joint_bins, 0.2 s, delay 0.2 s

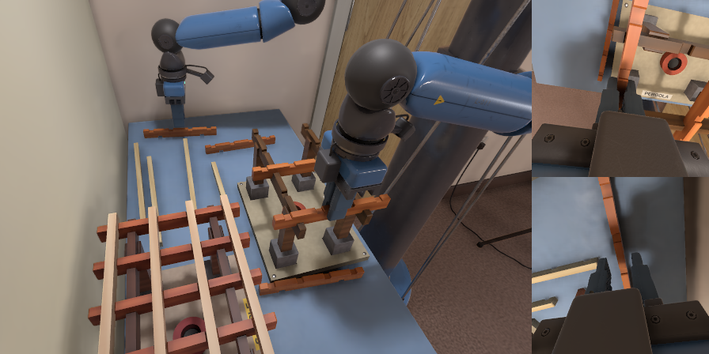R joints 13 13 67 0 -79 -6, 491 -311 817, 0 0 -100, -12 -99 0, 29. L joints -7 -24 125 0 -102 6, 285 192 938, 0 0 -100, -1 -100 0, 10. Torso joints 816. Base. Camera 515 464 1299, -27 -69 -68, -95 30 8

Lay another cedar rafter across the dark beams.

128 128 128 128 128 128 78 128 127 128 128 131 128 0 128 128 128 128
